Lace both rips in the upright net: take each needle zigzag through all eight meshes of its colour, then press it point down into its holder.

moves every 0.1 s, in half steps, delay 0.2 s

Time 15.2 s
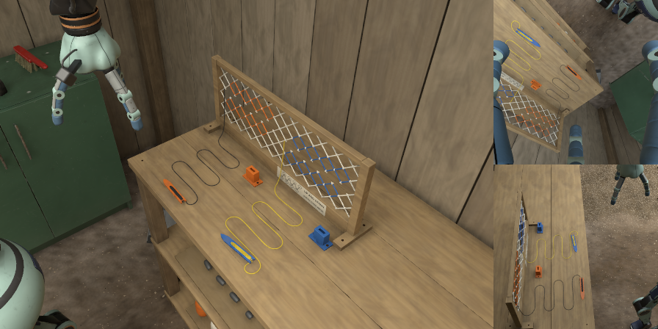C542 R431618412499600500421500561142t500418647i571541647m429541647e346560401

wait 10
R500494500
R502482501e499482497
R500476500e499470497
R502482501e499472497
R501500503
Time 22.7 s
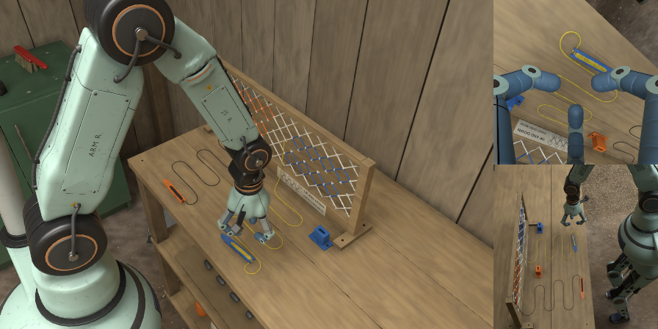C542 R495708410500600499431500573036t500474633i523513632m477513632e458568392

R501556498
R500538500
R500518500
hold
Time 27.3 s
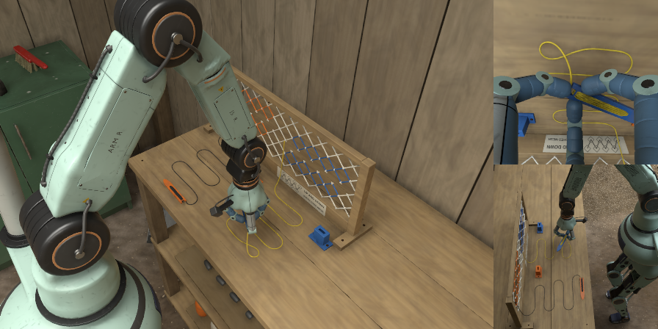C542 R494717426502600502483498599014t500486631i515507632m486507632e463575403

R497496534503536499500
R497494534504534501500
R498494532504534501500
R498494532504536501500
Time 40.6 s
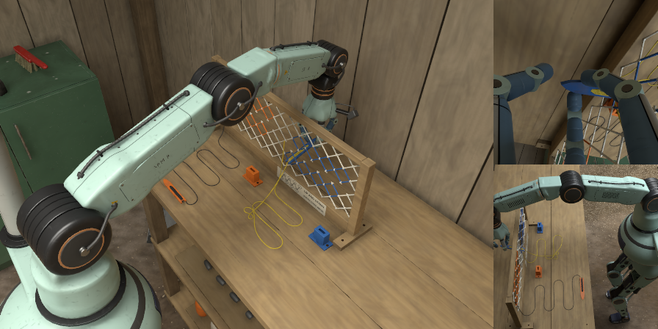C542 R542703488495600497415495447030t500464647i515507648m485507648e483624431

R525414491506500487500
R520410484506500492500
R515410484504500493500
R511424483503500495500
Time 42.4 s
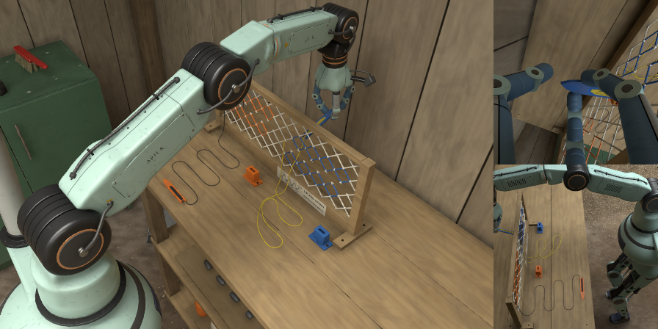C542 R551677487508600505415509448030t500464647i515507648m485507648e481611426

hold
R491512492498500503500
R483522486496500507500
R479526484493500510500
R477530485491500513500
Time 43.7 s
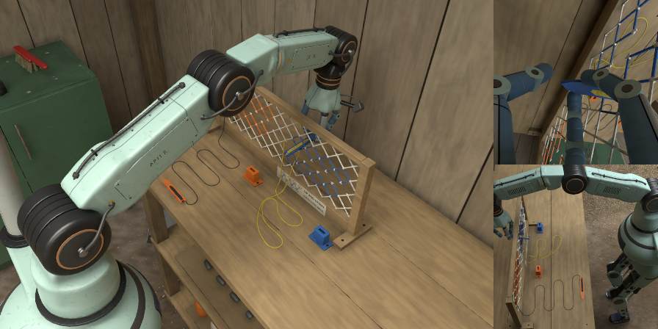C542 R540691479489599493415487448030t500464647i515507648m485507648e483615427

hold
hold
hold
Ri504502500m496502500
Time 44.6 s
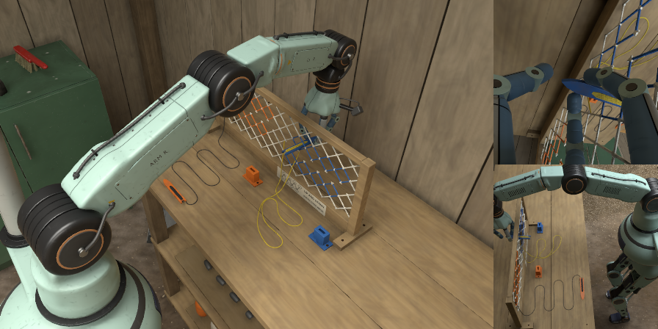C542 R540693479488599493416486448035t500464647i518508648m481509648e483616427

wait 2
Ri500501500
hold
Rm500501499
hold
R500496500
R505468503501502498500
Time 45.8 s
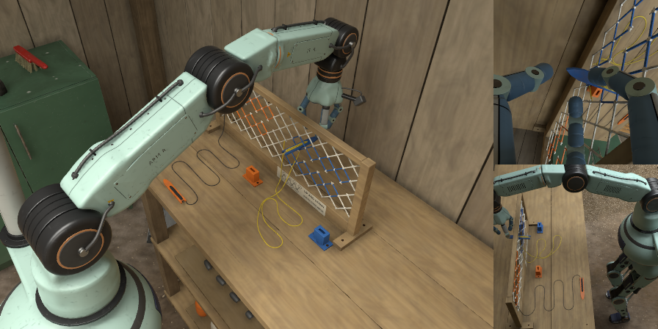C542 R542683480492600495413490451040t500464647i521512647m479512646e482613426

R478426490503580492500
R469444482501596498500
R462464475501602503500
R453480466502606504500
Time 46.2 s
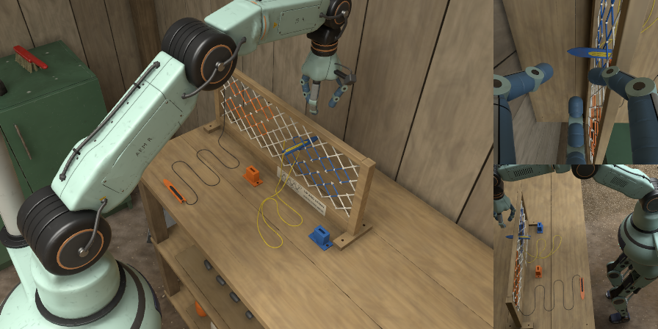C542 R539665479500600501400500498041t500464647i521512647m479512646e475597421

R446494462502606504500
R441502459502606504500
R444508458502606504500
R451522462504606505500
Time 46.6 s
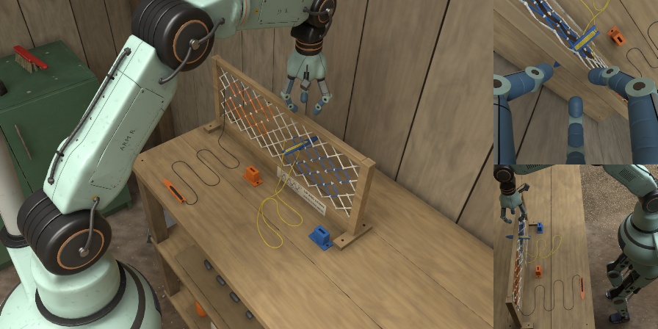C542 R530661472500600502422499563041t500464647i521512647m479512646e466583413

R456538468507606504500
R460552473508606503500
R466560480509604501500
R482566491511604498500
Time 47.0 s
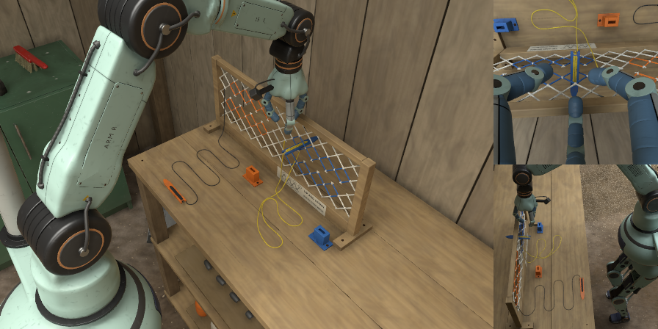C542 R517667463501600506503494600041t500464647i521512647m479512646e457573405

R501570503512600493500
R517568514513580492500
R526564522511558491500
R521550516506532494500
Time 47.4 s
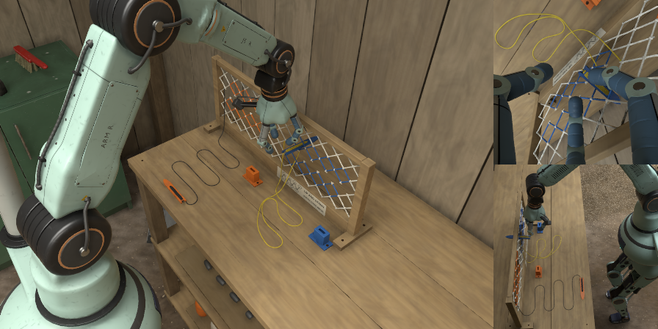C542 R515682462511599510570485570041t500464647i521512647m479512646e455571404

R509534508504510498500
R503522502501502498500
R501512498
R500506500
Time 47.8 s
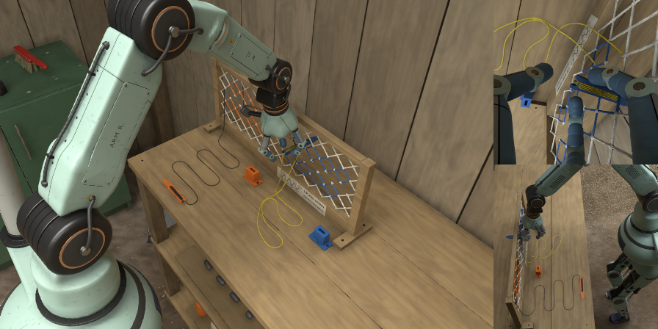C542 R518692465517598511582479554041t500464647i521512647m479512646e459576409

hold
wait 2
Ri496498501m504498501
hold
Ri496498501m504498501
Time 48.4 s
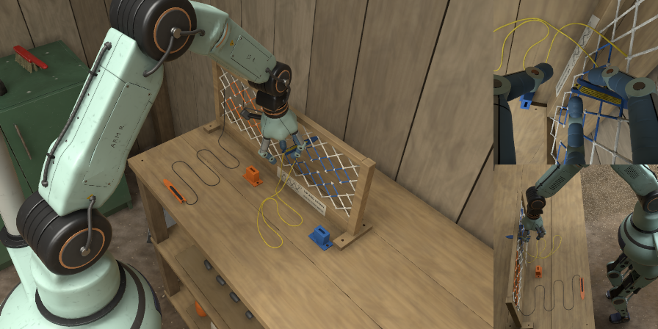C542 R518694465517598511582479554040t500464647i521512647m479512646e460577410

Ri495497500m504498501
Ri494496499m505497500
Ri493496498m505497499
Ri493496498m507496499
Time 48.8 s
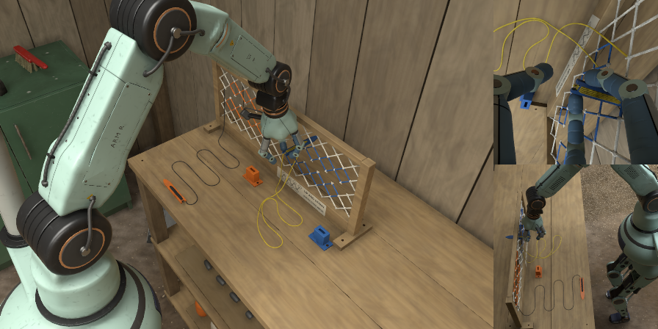C542 R518693465517598511582479554034t500464647i516509648m483510648e460577410

Ri492497497m507497498
hold
Ri493499498
Rm507499497
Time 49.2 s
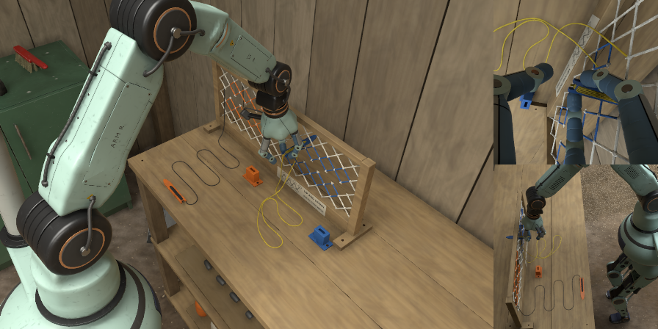C542 R518693465517598511582479554030t500464647i514506648m484507649e460577410

Ri494499498
R497500498
R481494485
R461490472
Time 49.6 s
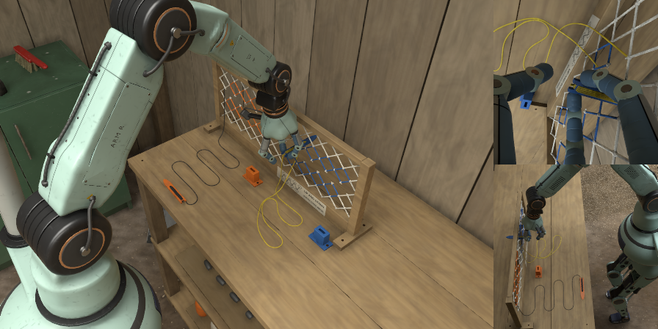C542 R518693465517598511582479554030t500464647i514506648m484507648e460577410

R441486459
R429482448
R422470444499500502500
R423454442498502503500
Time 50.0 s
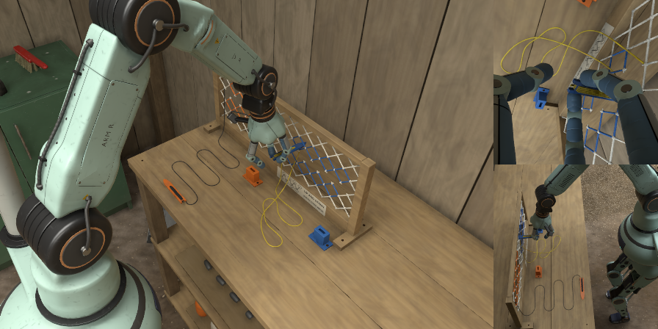C542 R509691458518598511582479554030t500464647i514506648m484507648e455572406

R421430438497504505500
R419410434496506507500
R419402434496506509500
R421400435496506509500
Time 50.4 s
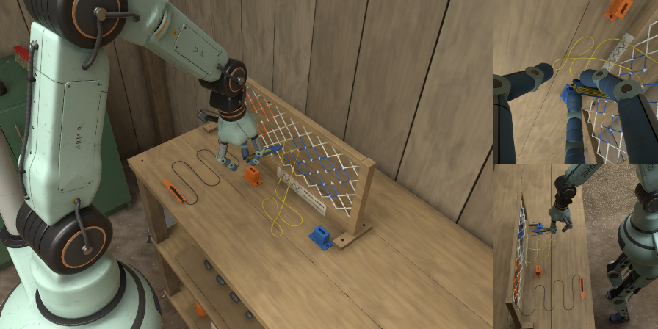C542 R491678444516598510583481552030t500464647i514506648m484507648e440561391

R421398435494506508500
R419396437494506508500
R418398436494506508500
R421406435494506508500
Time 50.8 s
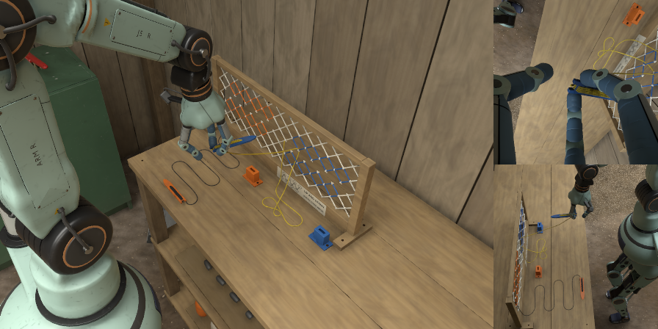C542 R476659432512599507586486549030t500464647i514506648m484507648e419556368

R429434441494504508500
R441474451496504507500
R454520467
R470558480
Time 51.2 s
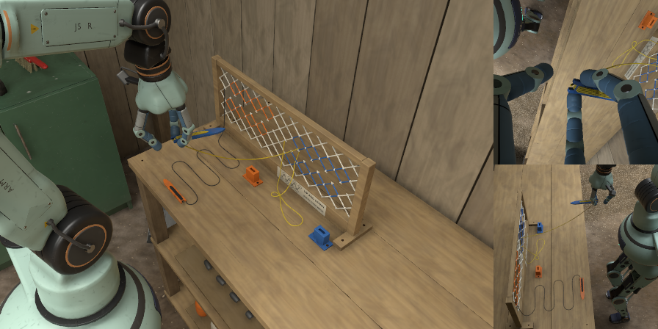C542 R457640416508600504588491546030t500464647i514506648m484507648e403559347

R503576502500500500500
R537582527501500498500
R565586550502500497500
R584590565504500493500
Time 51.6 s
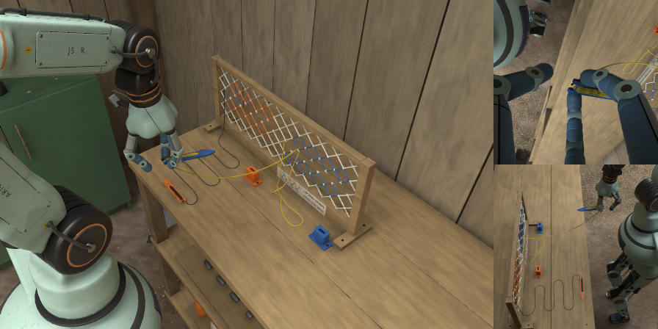C542 R453651413507600503589492545030t500464647i514506648m484507648e402560343

R592590568504500491500
R592590568504500491500
R592588568506500492500
R592588568506500492500
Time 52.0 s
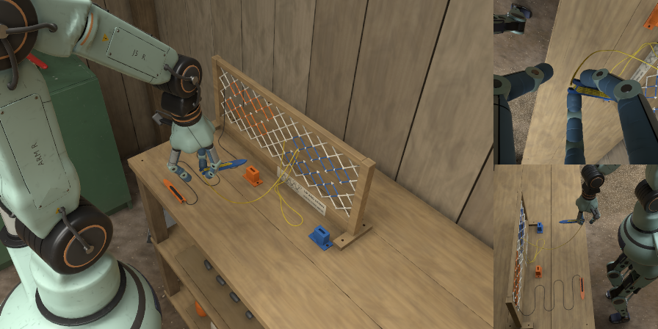C542 R472673427511599505589488545030t500464647i514506648m484507648e419556369

R592588568506500492500
R590588567506500492500
R578570556
R563552542503498495500
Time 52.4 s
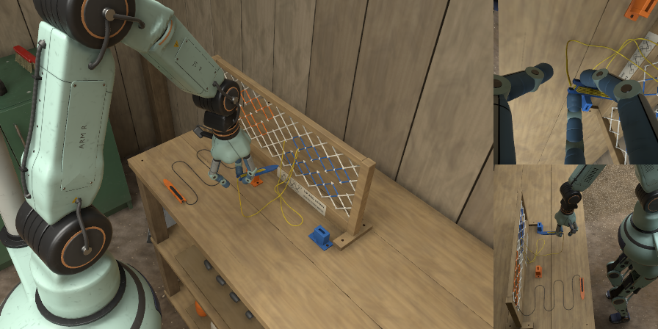C542 R492693442516598508588483544030t500464647i514506648m484507648e442562394

R546534528
R528518516
R513506509
hold
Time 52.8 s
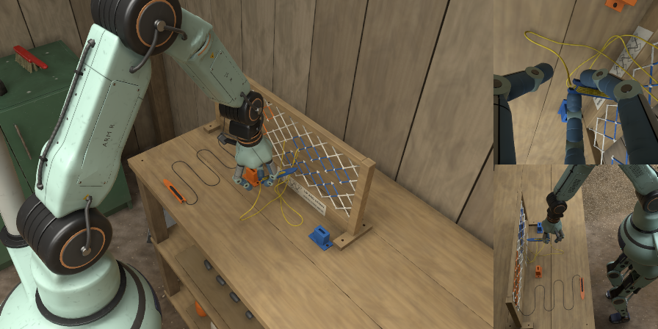C542 R503703450517598509587480545030t500464647i514506648m484507648e455572406

hold
hold
hold
hold
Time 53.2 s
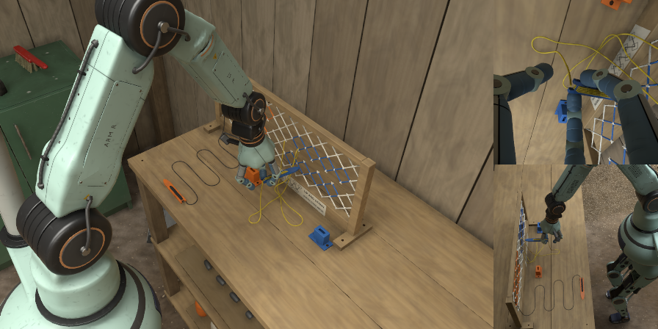C542 R505704451518598510587479545030t500464647i514506648m484507648e456573407

hold
hold
hold
R519510510500502500500
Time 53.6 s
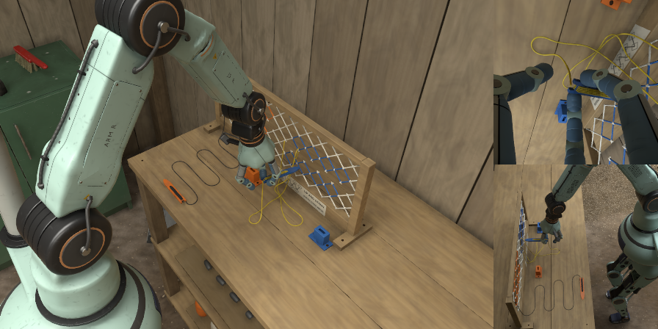C542 R505704451518598510587479545030t500464647i514506648m484507648e456573407

R539518521
R552520527
R555516529
R551514529
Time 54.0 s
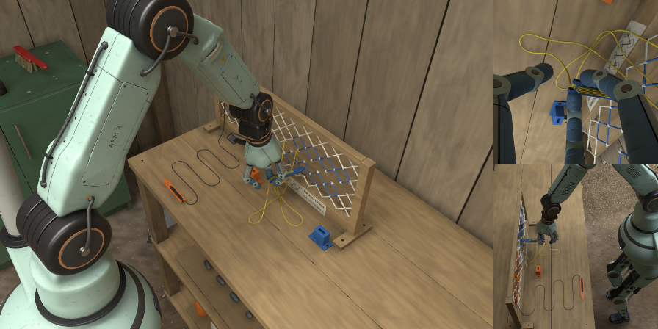C542 R510706454518598509587480544030t500464647i514506648m484507648e459576409

R546512525
R533512519
R521512512
R511508505
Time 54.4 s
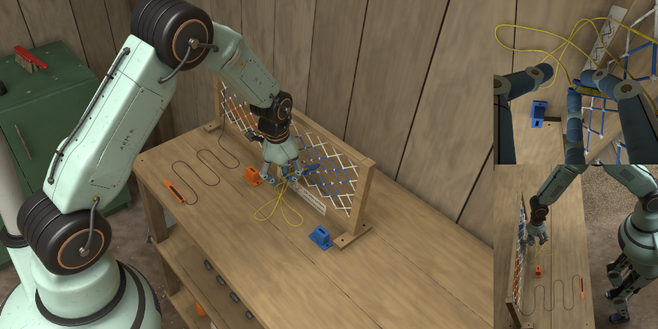C542 R521709460518598509588480544030t500464647i514506648m484507648e466583414

R506506502
R503502502
hold
hold
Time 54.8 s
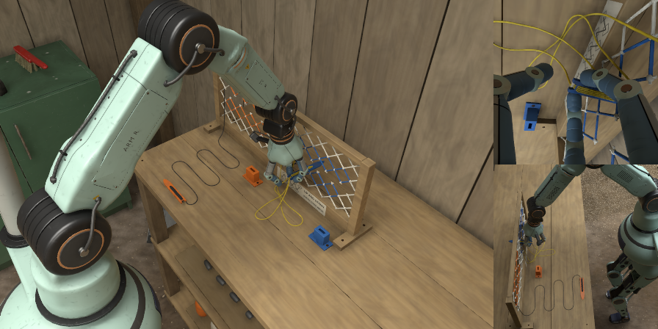C542 R523711461518598509588480544030t500464647i514506648m484507648e468586415

hold
hold
hold
hold
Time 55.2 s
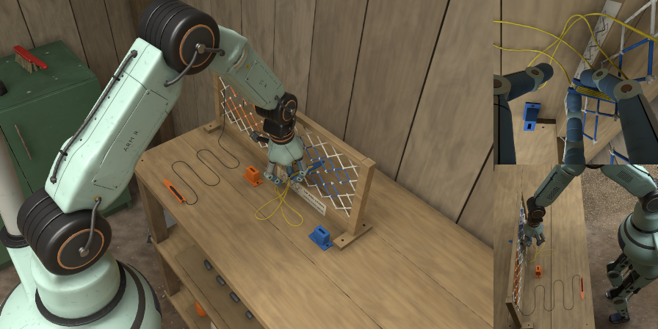C542 R523711462518598510587479544030t500464647i514506648m484507648e468586415

R497500501
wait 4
Ri504502500m496502500
hold
Rm496502499
Ri504503499m496503499
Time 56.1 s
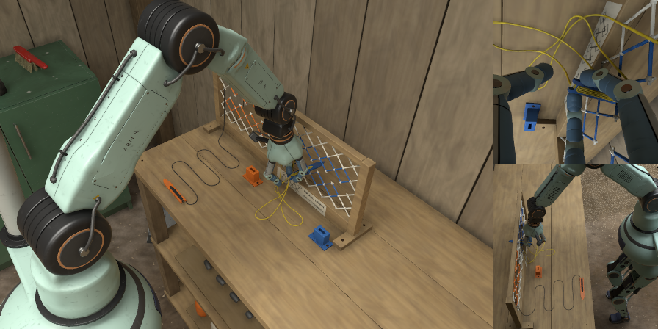C542 R523711462518598510587479544030t500464647i515506648m484507648e468586415

Ri504503499m497503499
Ri503504499
Rm499502500
hold
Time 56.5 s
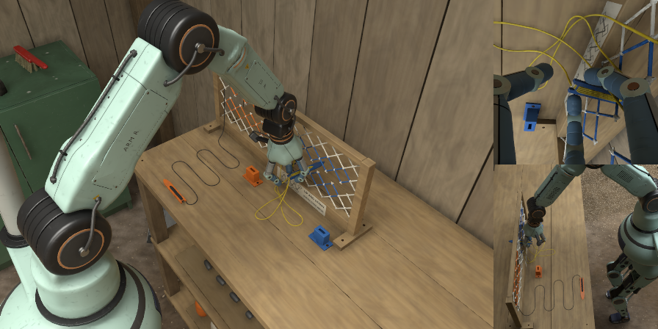C542 R523711462518598510587479544036t500464647i519508648m480510647e468586415

hold
R488472489497496501500
R476442482496488502500
R473412480497472505500
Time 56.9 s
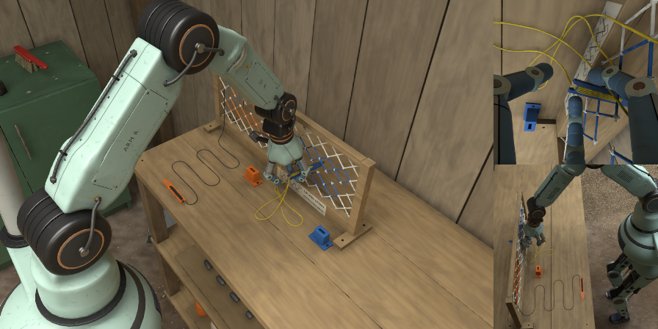C542 R523711462518598510587479544040t500464647i521512647m479512647e468586415

R474390481494456508500
R481382485492446509500
R491386492489436509500
R509402501488418507500
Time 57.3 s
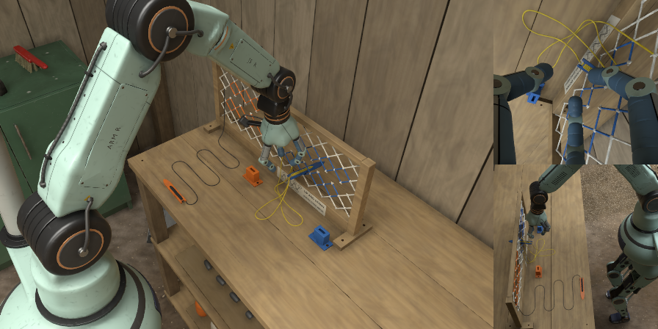C542 R517690457512599510574484565040t500464647i521512647m479512647e460575407

R526418512489404505500
R537432520491396503500
R544440524492392502500
R548460532494392498500
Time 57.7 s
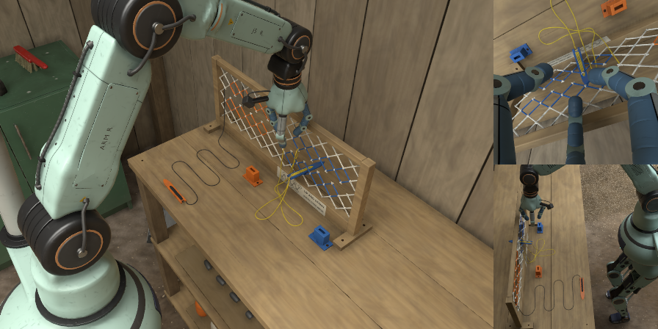C542 R519669458502600506520493598040t500464647i521512647m479512647e456571402

R556476539495390497500
R559490544495390497500
R561500545496388495500
R556512539498390496500
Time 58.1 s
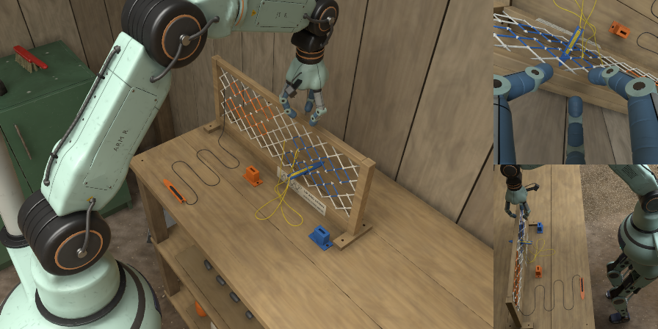C542 R531661465499600502441498581040t500464647i521512647m479512647e464578408

R550522533498392496500
R544540524499394497500
R533558515500402500500
R522582507501424503500
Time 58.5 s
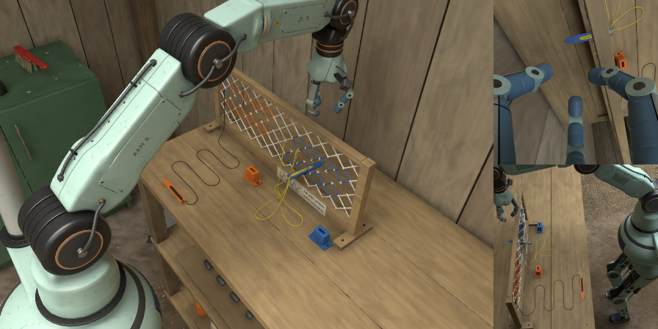C542 R542664473500600500401500511040t500464647i521512647m479512647e475593417

R511598502498452506500
R503612499496472509500
R498616499495484511500
R495612497495488511500
